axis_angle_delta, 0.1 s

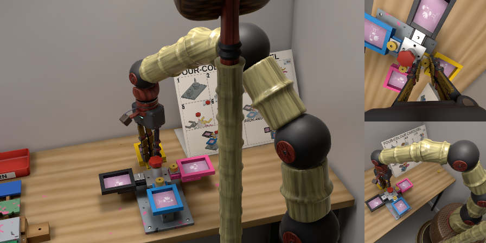R 501 331 106, -1 0 -100, 79 61 -1, 23. Camera -799 341 1059, 84 -7 -54, -11 -99 -5

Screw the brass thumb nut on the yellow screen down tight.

position: -0.1 0.0 0.0; rotation: 0.00 0.00 1.00 17.0; gripper: 3.8
